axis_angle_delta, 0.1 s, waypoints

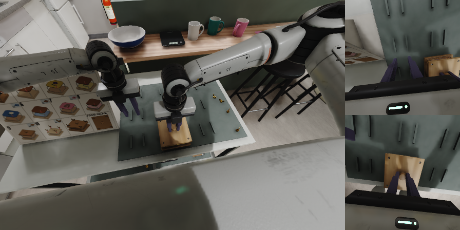R 354 -58 83, 1 0 -100, 0 -100 0, 23. L 453 113 102, 0 -1 -100, 0 -100 1, 38. Base. Head -10 57. Camera 138 -13 530, 53 -10 -84, -18 -98 0

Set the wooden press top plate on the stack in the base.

right position: 0.0 0.0 -0.7; rotation: 0.24 0.92 -0.31 0.4; gripper: 1.8
left position: 0.0 -0.1 -0.1; rotation: 0.92 -0.39 -0.09 0.4
base: -0.1 0.0 0.0
head: 0.1 -0.1
